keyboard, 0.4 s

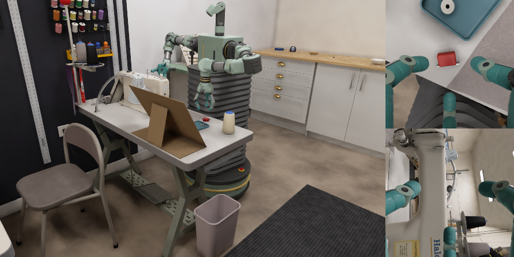R -233 409 2020, -9 -9 -99, -52 -85 12, 80, tips 0 -48 147, 41 24 147, -42 24 147. L 76 531 1589, 0 100 0, -97 0 -26, 59, tips 0 38 147, 33 -19 147, -32 -19 147. Base. Camera 1384, 0 39 92, 100 -1 0

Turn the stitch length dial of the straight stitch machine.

L> d3 f23 w2 e6
